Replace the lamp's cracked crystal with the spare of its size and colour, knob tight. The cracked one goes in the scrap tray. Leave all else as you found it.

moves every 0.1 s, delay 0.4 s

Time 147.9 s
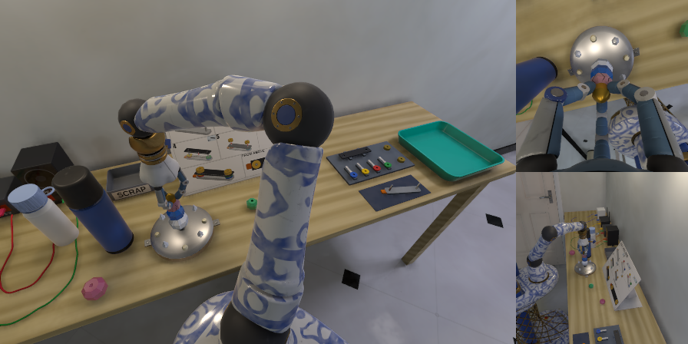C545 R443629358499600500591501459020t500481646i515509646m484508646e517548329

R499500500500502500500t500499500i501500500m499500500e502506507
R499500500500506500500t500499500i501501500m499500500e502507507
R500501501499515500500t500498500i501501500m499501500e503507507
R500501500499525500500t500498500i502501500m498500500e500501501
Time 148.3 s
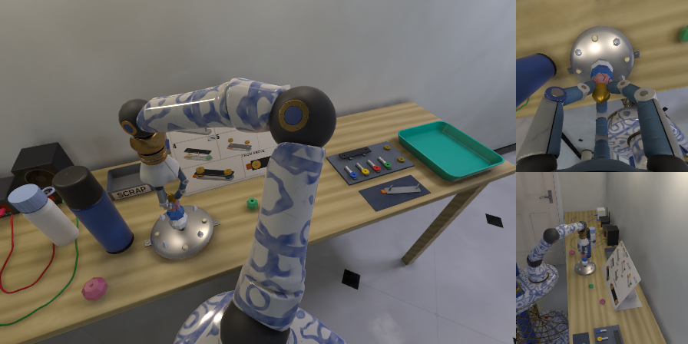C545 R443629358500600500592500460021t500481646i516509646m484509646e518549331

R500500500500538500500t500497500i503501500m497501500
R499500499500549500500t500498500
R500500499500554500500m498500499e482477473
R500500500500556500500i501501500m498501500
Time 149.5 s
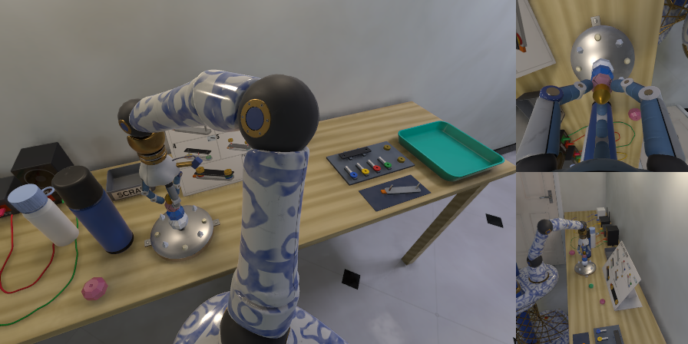C545 R443629358500600500449500414032t500476646i521512646m479512646e505537314

R500499500500556501500
R500499500499556500500
R500500500499555500500
R500500500500555501500
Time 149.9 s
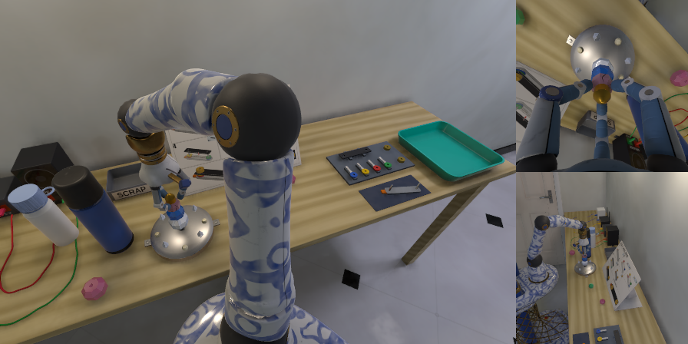C545 R443629358500600500402500478032t500475646i521512646m479512646e500535309

R500500499500555501500
R500500500500555501500
R500500501500555500500e498500498
R500499500500555500500
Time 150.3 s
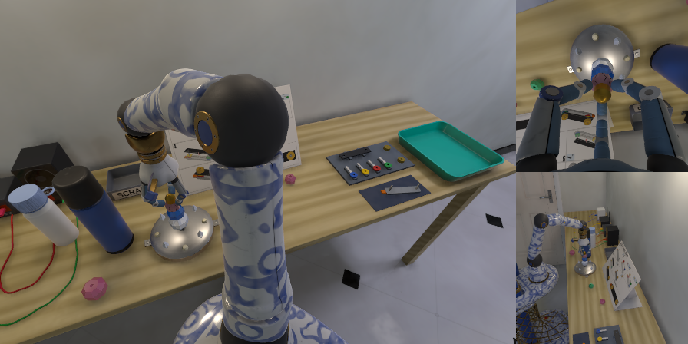C545 R443629358500600500424500565032t500475646i521512646m479512646e497534305

R501499500500555501500
R500500500500555501500
R500500500500556501500
R500500500500556501500
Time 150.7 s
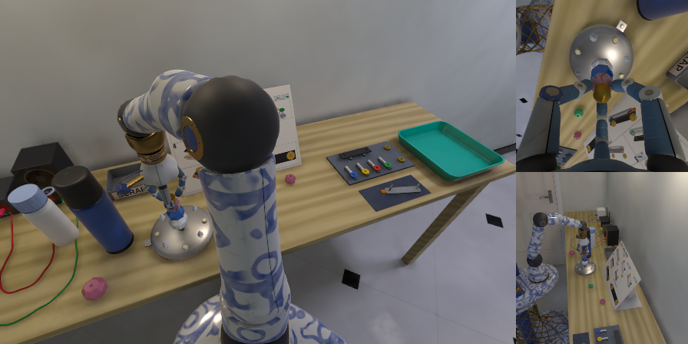C545 R443629358500600500485500599032t500475646i521512646m479512646e495534304

R500500500500555501500
R500499500500556501500
R500499500500556500500
R500500499500555500500
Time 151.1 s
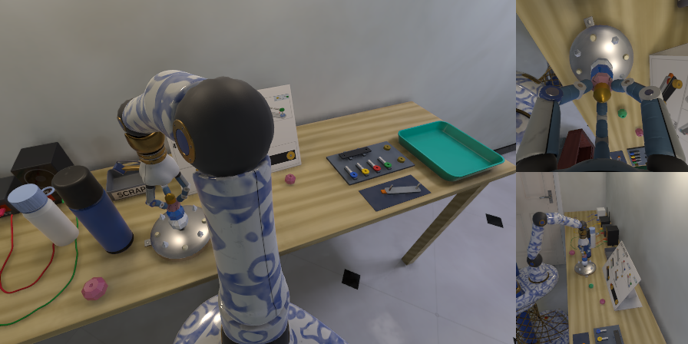C545 R443629358500600500570500572032t500475646i521512646m479512646e493533302

R500500500500555501500
R500499500500553501500e500500500
R500499500500543500500
R500500500500532500500
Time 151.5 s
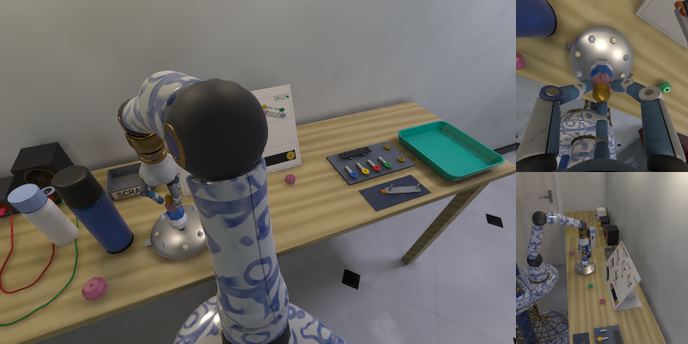C545 R443629358500600500600500508032t500475646i521512646m479512646e492533301

R500501500500520500500e495500497
R500500500500511500500e493499495
R500500500500505500500e493499494
R500500500500503500500e493500495
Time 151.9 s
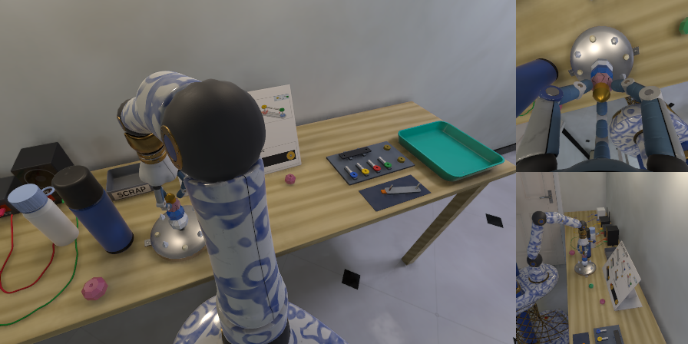C545 R443629358500600500582500442032t500475646i521512646m479512646e491533301

R500500500500503500500e494500495
R500499500500503500500e494500496
R500499500500502500500e496500497
hold
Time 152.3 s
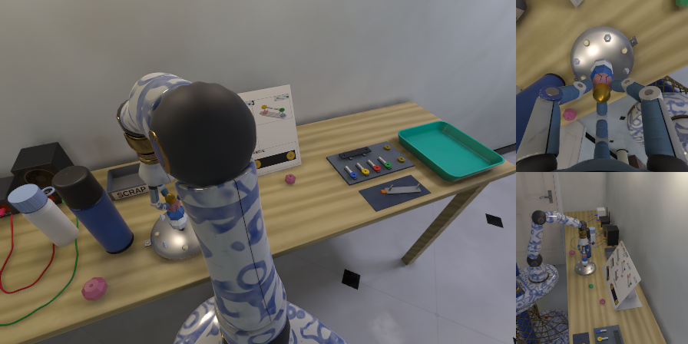C545 R443629358500600500571500430032t500475646i521512646m479512646e488533299

R500500500
hold
Rt500503500i498499500m502499500
R500500500500498500500t500505500i496498500m504498500
